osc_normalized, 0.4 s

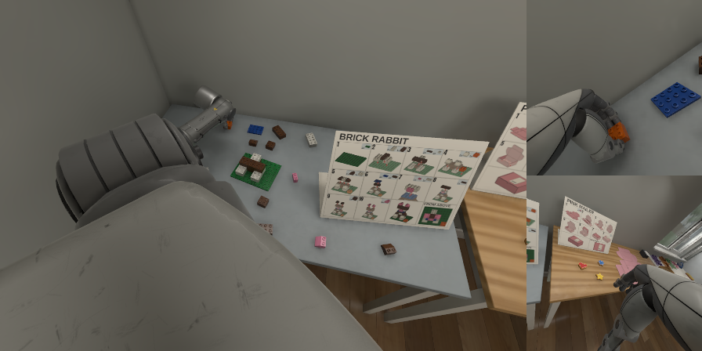R 588 -381 355, 0 0 -100, 100 -2 0, 104, tips 9 -10 133, 25 112 135, 7 113 135, -11 113 131. L 424 805 22, -1 0 -100, -72 -69 1, 25, tips 15 -30 134, 26 -71 135, 8 -72 135, -11 -44 66. Base. Head 55 55. Camera 95 60 767, 33 47 -82, 82 -57 0

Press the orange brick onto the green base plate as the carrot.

[0.000, 0.000, 0.000, 0.000, 0.000, 0.000, -1.00, 0.000, 0.000, 0.000, 0.000, 0.000, 0.000, 0.000, 0.000, 0.000, 0.000, 0.000, 0.000, -0.002, 0.002, 0.013, 0.000, 0.000, 0.000, 0.81, 0.000, 0.000, 0.000, 0.000, 0.000, 0.000, 0.000, 0.000, 0.000, 0.000, -0.009, -0.025, 0.000, 0.000, 0.000, 0.000, 0.000]
